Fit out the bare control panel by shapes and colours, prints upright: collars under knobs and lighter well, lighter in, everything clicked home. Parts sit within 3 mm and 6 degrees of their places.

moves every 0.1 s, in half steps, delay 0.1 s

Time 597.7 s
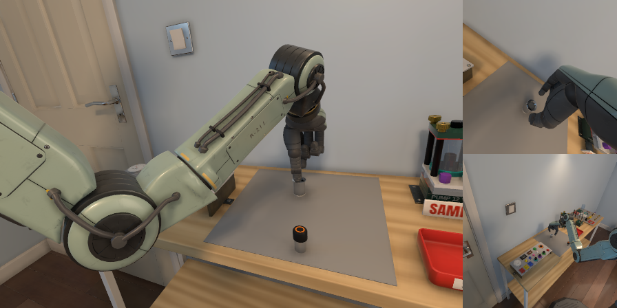C521 R530562389500600500542500591033t519520649i519593650m508552590r487548579e454538319

hold
hold
hold
hold
R498500503t500503500i500496500
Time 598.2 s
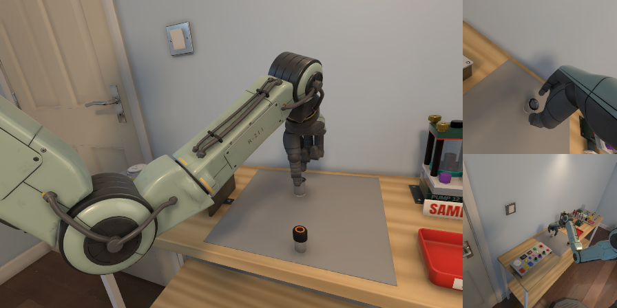C521 R530564389500600500542500591033t519520649i519593650m508552590r487548579e453539319

R497500505t500505500i500494500
R498508503
R499516502t500504499i500495499m500500499
R500520500t501513497i502486497m500500497r500500497
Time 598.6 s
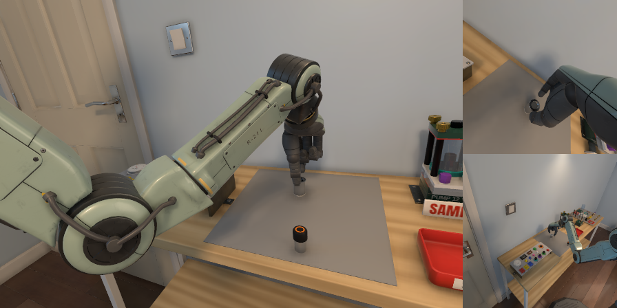C521 R530565390500600500542500591026t519524649i520587650m508552590r487548579e453539319

R500520500t500501500i500501500m499500500r500500501
R500520500t500497501i499505501r500500501
R498520499t500494501i499507501
R500512500
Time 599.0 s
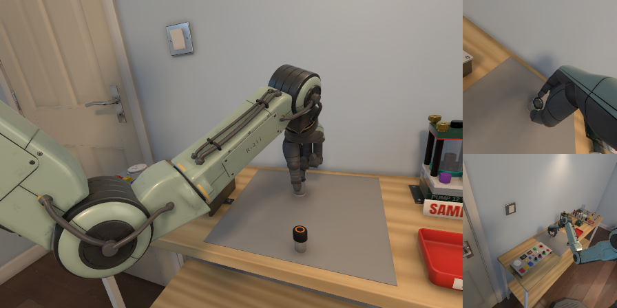C521 R530570390500600500542500591023t519527648i520586650m507552589r487548579e452539318

Rt500499500
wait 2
Rt500502500i500499500
Rt500505500i500496500
hold
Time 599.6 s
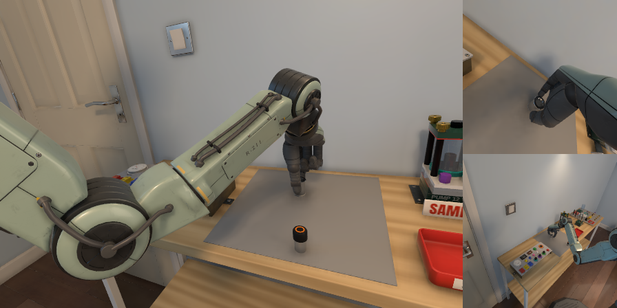C521 R530571390500600500542500591024t520526648i520587650m507552589r487548579e451540318

Rt500504500i500496500
Rt500503500i500495500
Rt500503500i500495500
Rt500503500i500495500
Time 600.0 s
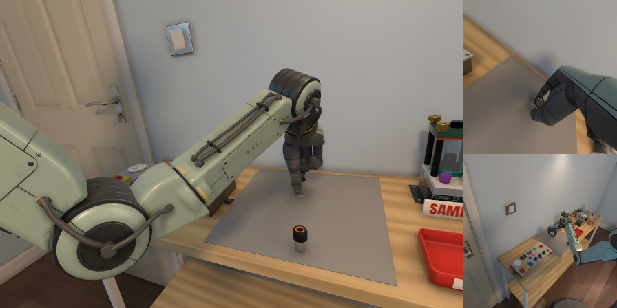C521 R530571390500600500542500591016t520531649i520582650m507552589r487548579e451540318

Rt499504500i500495500
Rt500504500i501495500
Rt500501499i500497499
Rt501506498i501493498m501500498r500500498
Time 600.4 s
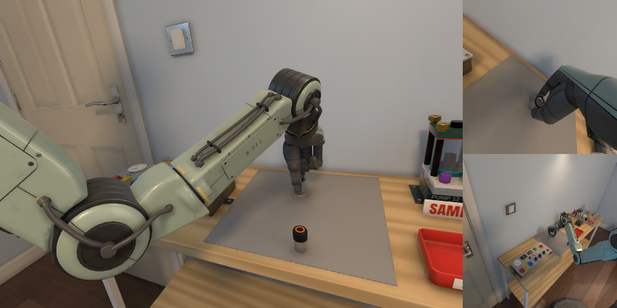C521 R530571390500600500542500591012t519534649i521578651m507552589r487548579e451540318

Rt501511497i501489497m501500496r500500496
Rt501512497i501489497
Ri502489497m500500496r500500496
Rt502512498i502489497m500500496r500500497
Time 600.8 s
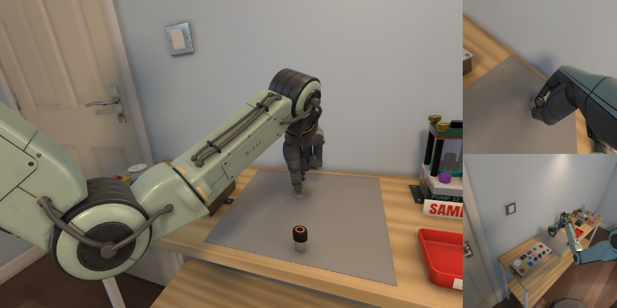C521 R530571390500600500542500591010t519535648i521576650m508552586r487548576e451540318

Rm500500496r500500497
Rm500500496r500501497
R500496500
R500478500t502511497m500500496r500501497
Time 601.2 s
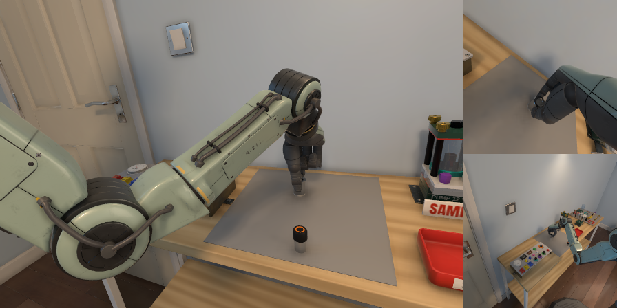C521 R530571390500600500542500591010t519535649i521577650m508552580r487549571e451540318

R497454501
R486430503m500501497r500501498
R470418507
R444428514m500502499r500502498
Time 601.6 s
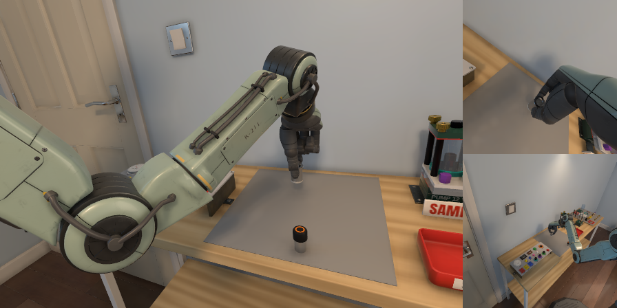C521 R528559390501600501542499591010t519535648i521577650m508553576r487550569e453539319

R418450521
R401474524
R397488524
R397496524
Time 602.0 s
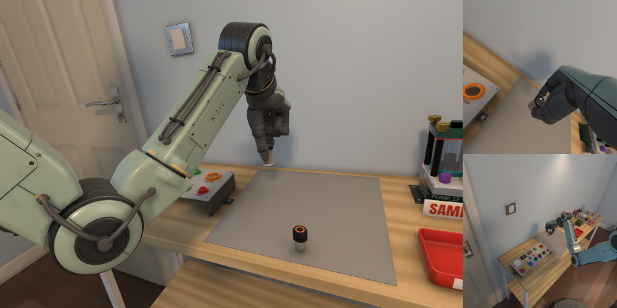C521 R509549395501600501543499590011t519535648i521577650m508554576r487552567e447541321

R397500524
R398502525
R405504522
R423512517
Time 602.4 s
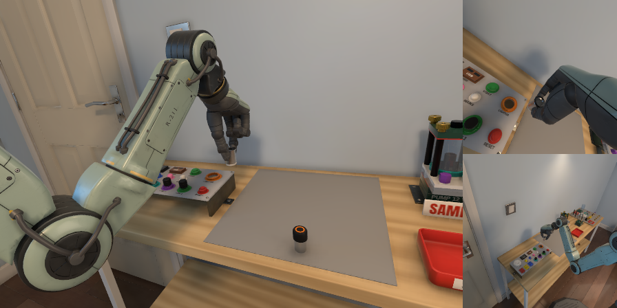C521 R487549400501600500543499590011t520535648i521577650m508554576r487552567e435545320

R444522514
R468528508
R489528502
R500518500
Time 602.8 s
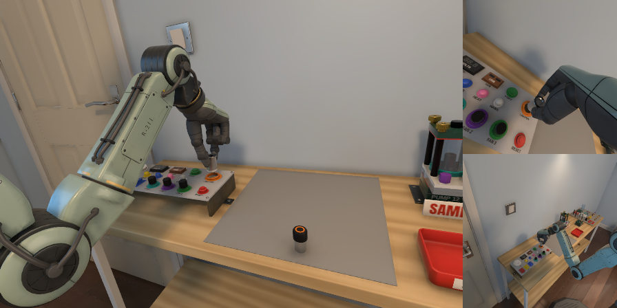C521 R476554403501600500543500590011t520535648i521577650m508554576r487552567e427547317

hold
R500500500t503511497
hold
hold
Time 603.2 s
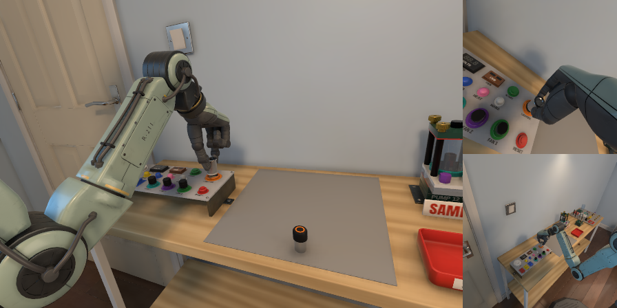C521 R476556403500600500542500591011t520535648i521577650m508554576r487552567e427548316

hold
hold
R498502499
R498504499502500497500
R498504499
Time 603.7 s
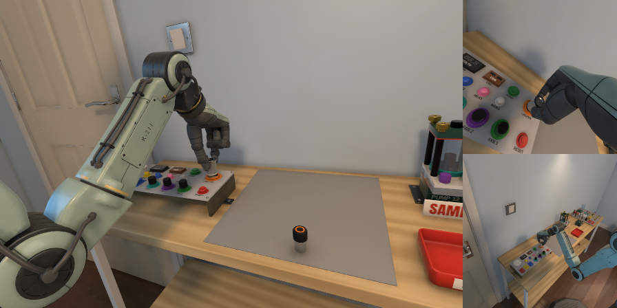C521 R476556403501600500542499591011t521535648i521577650m508554576r487552567e426548316

R498504499
R499504502
R499508502
R500508500
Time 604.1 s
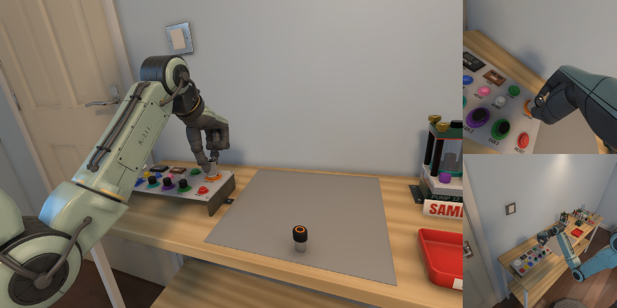C521 R476557403502600501542498591011t521535648i521577650m508554576r487552567e425548315

R503504499
R503502499
R501506498
R500508500
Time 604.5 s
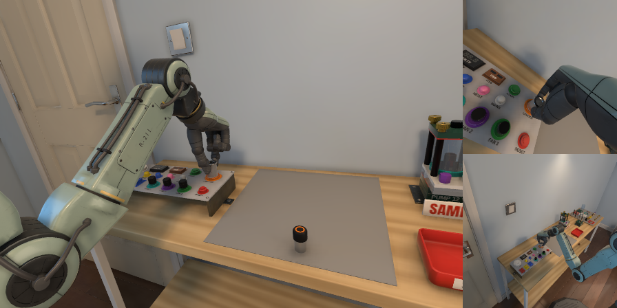C521 R476558403502600501542498591011t521535648i521577650m508554576r487552567e425549314

R500508500
R500510500
R500514500
R498516499
